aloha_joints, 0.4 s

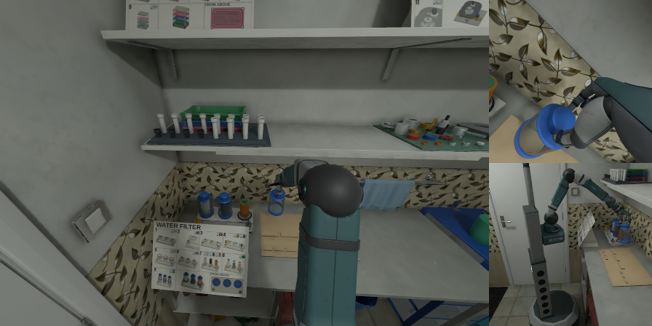R joints 21 21 106 7 0, 627 -205 284, 14 -6 -99, 92 -36 15, 28, tips 15 17 124, 15 75 125, 7 45 63. Torso joints 731. Base. Camera 27 148 847, 83 -23 -50, -27 -96 0
[0.372, 0.364, 1.857, 0.128, -0.005, 0.29, 0.015, 0.017, 0.124, 0.015, 0.075, 0.125, 0.007, 0.045, 0.063, 0.731, 0.000, 0.000, 0.000]

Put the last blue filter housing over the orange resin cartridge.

[0.219, 0.270, 1.919, 0.093, -0.001, 0.14, 0.016, 0.037, 0.120, 0.017, 0.055, 0.120, 0.007, 0.045, 0.063, 0.731, 0.000, 0.000, 0.000]
